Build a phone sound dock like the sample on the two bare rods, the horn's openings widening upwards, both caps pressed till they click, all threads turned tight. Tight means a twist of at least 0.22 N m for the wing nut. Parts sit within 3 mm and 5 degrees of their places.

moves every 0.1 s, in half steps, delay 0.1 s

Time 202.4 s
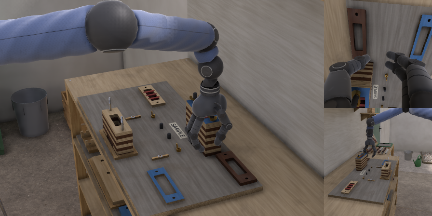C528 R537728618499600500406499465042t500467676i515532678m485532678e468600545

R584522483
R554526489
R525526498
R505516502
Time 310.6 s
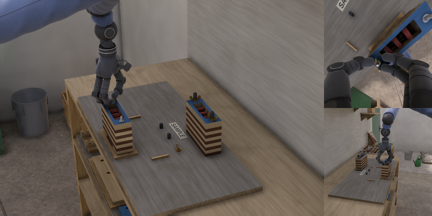C528 R450716677500600500450500413016t500480658i515519660m485519660e467577583

R497500499500534500500t500502499i500499499m500499499
R495498498500538500500t500506497i500495498m500495498
R495498498500540500500t500507497i500495498m500495498
R495498498500540500500t500506497e502508495
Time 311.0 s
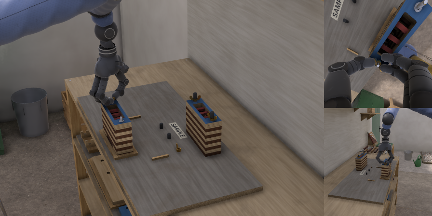C528 R449716676500600500429500429009t500483657i515514658m485516659e468580581

R494498500500538500500t500503499i500499500m500497499
R494498500500538500500i500501501
R494498500500540500500t500500501i500503502m500499500
R494498500500540500500t500499500
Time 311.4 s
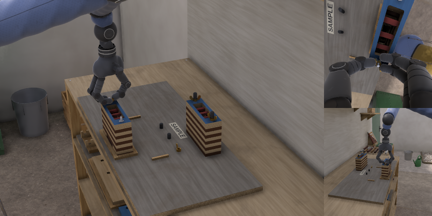C528 R449716676499600500412500452008t500484658i515514658m485516659e469581580

R494498500499538498500
R494498500499538498500e502506499
R494498500500538500500m500499500
R494498500500540500500t500501500
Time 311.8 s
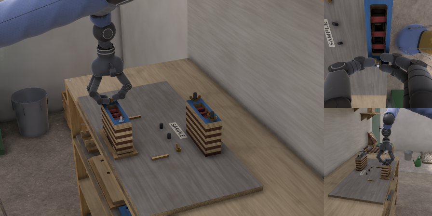C528 R448716676500600500402500478011t500482658i515515659m485517660e469582580

R494498500500540500500i500501501
R494498502500538500500t500501500
R494498502500538500500e503508497
R494498502500540500500
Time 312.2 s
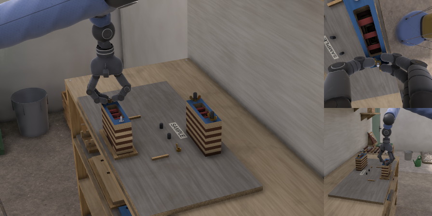C528 R448716676500600500400500506012t500482658i515516660m485517660e470584580

R494498502500540500500
R494500502500538500500
R494500502500538500500
R495498504500540500500e502508499
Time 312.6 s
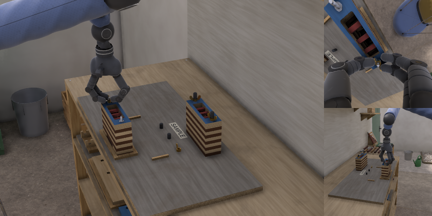C528 R447716676500600500406500534012t500482658i515516660m485517660e470586579

R495498504500540500500
R495498504500538500500
R495500504500538500500
R495500504500540500500
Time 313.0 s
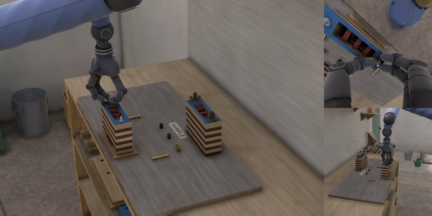C528 R446716676500600500419500559012t500481658i515516660m485518660e471587579

R495498504500540500500e502506499
R495498504500540500500
R495498504500538500500
R495498504500538500500
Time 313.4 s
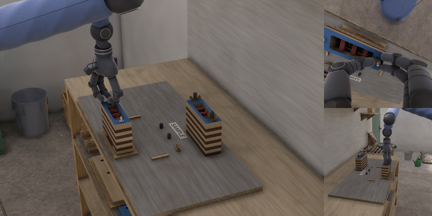C528 R446716677500600500439500579013t500481659i515516660m485518660e471588580

R498498505500540500500
R498500505500540500500
R495500504500538500500e501506502
R495498504499538498500
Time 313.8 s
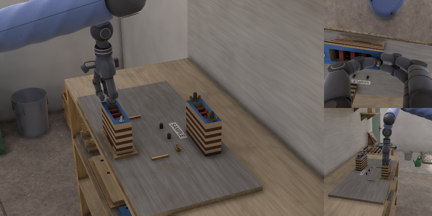C528 R446716677500600501463499593013t500481659i515516660m485518660e472590580

R498498505499540498500i500500499m500497498
R498498505500540500500t500503499
R497498503500540500500
R497498503500538500500t500504498i500499499m500496498
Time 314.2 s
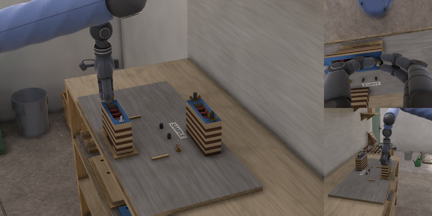C528 R446716678500600500491500600013t500481659i515516659m485518660e472591580

R498498505500538500500t500505498i500498500m500495498e502508499
R498498505500540500500
R498498505500540500500i500498500
R498498505500540500500i500499500e496486506
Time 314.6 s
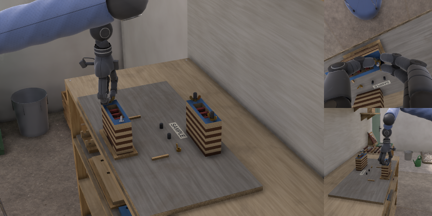C528 R446716678500600500519500598012t500481659i515514659m485518660e473593581

R498498505500538500500t500504498i500501500m500496498e490464508
R499498507500538500500
R498498505500534500500t500503498m500496498
R498498505500526500500t500505498
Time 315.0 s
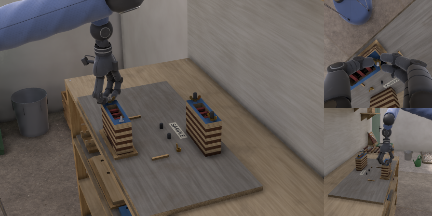C528 R446716679500600500544500590016t500479659i515515659m485520661e471588582

R498500501500490500500
Rt500506498
hold
hold
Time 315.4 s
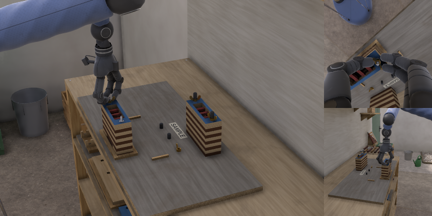C528 R446716679500600500539500592016t500479659i515515659m485521661e471589582

R496498502
Rt500508496i500498499m500491496
R494496500499504498500t500511495i500496498m500488495
R494496500499506498500
R494496500
Rt500509495m500489495
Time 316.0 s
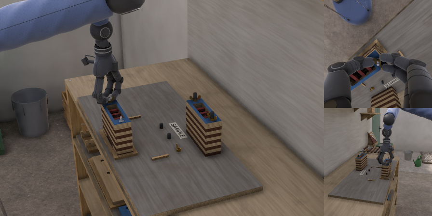C528 R446716678501600500541500591013t500480660i515512657m485521661e471589582

Rt500508496i500501501
Rt500507496m500490496
Rt500506497i500502501m500491496
Rt500505497i500502501
R494498502500498500500t500503498i500501500m500495498
R493498503500486500500t500501500i500499500m500499500e499500503
R493498503498478501500t500499500i500500499m500501500e499494503
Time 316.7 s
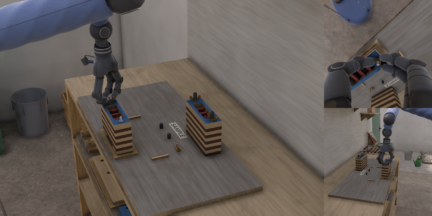C528 R446716678500600500538500592015t500480660i515513658m485521661e471588582

R493496503500474500500t500498500i500501500m500503500e498494501
R496484502500476500500
R503464497500482500500m500499500
R519456488499472498500i500502500
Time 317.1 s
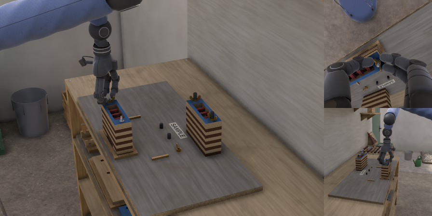C528 R445714678500600500522500598018t500478660i515513658m485524661e470585581

R542466476499446498500i500505501m500497500
R561480469497426499500t500501499m500498499e488480455
R566492465497418499500i500504501e489482457
R566500465497418497500i500502501m500499499e486476467
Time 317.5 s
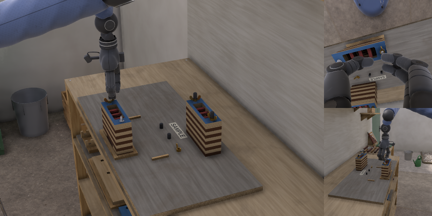C528 R455708673501600500481500598018t500478659i515518659m485521661e468580573

R566512465497418497500e489480474
R564522467497418497500i500501501e494490479
R564534465497416497500e500506478
R566542465497416497500e504516479
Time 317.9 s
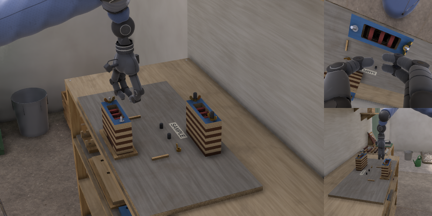C528 R469712666502600499429502570018t500479659i515519660m485520660e466577568

R566548465497418497500e506520483
R566550467497418497500e506518489
R564552465496418495500e506518493
R564550465496418495500e507518495
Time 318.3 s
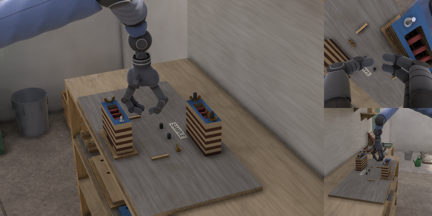C528 R484723658503600499402503517018t500479659i515519660m485520660e467581566

R564550465497418497500e506518500
R564550467495418498500
R563548468495420498500e513542490
R561546469497424497500e519576466
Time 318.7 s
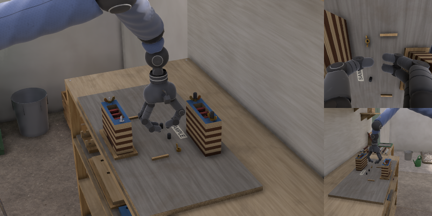C528 R498734651505600498409503459018t500479659i515519660m485520660e469585566

R541544474497446497500e519588458
R519540488499472498500e517578472
R502522499e510548487
Re505524496
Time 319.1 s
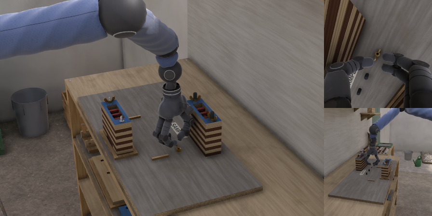C528 R506744646505600498427502431018t500479659i515519660m485520660e472599560

R495498504
R496498502499500498500
hold
R498498501
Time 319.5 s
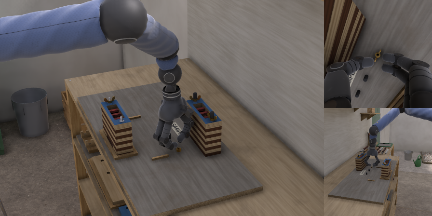C528 R506744646506600498427503431018t500479659i515519660m485520660e472599560

R498510501500502500500e505526496
R500524500500504500500e509552490
R502528499499504498500e508552488
R499522498
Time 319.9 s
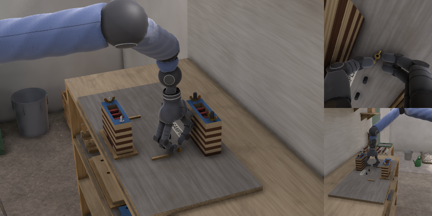C528 R506747646506600498426503433018t500479659i515519660m485520660e473606558

R496510502
R496502502
hold
hold
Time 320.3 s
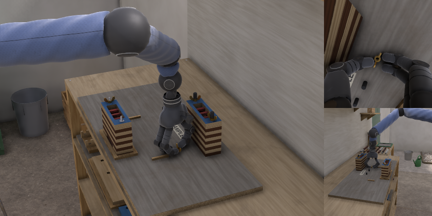C528 R506750646507600497426503433018t500479659i515519660m485520660e473608559

Rt500505500i500495500m500496500
hold
Rt500505500m500496500
Rt500504500i500495500m500496501
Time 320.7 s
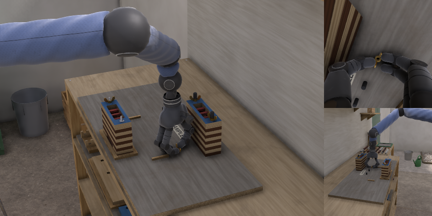C528 R506750646507600497426503433010t500483659i515515660m485516659e473608559

Rt500498500i500499500m500496501
Ri500501500m500496501
Ri500500499m500495500
hold
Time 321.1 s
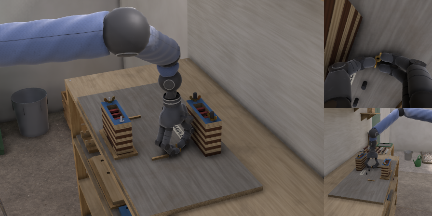C528 R506750646507600497426503433009t500482659i515515660m485512660e473608559

Rm500496501
Rt500502500i500499500m500501501
Rt500504498i500498499m500500499
Rt500506498i500496499m500499499
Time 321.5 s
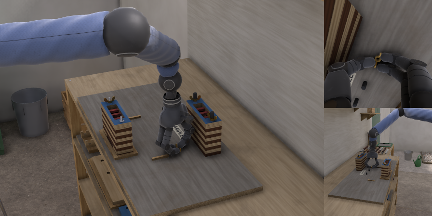C528 R506750646507600498426503433006t500483659i515514660m485509659e473608558

Rm500498499
hold
Rt500504498i500495498m500498499
Ri500494498
hold
R498488501
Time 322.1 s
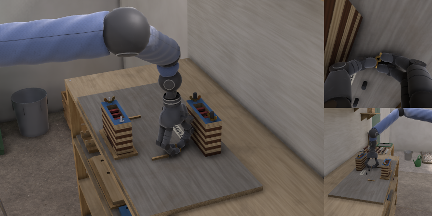C528 R506750646507600497426503433003t500485658i515514660m485507658e473608559

R498466501
R494440500500494500500
R483414500499480503500
R470406499499460503500e482440482
